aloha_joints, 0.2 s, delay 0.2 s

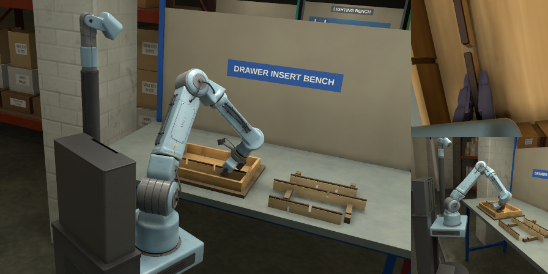R joints -32 38 -47 115 30 88 -5, 474 83 920, -20 50 -84, 92 38 1, 7. Torso joints 476. Base. Camera -686 -907 1631, 68 65 -35, 71 -70 6
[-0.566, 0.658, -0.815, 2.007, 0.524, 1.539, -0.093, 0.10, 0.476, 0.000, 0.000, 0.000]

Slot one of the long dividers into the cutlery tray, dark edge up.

[-0.557, 0.677, -0.804, 2.013, 0.547, 1.524, -0.108, 0.00, 0.476, 0.000, 0.000, 0.000]
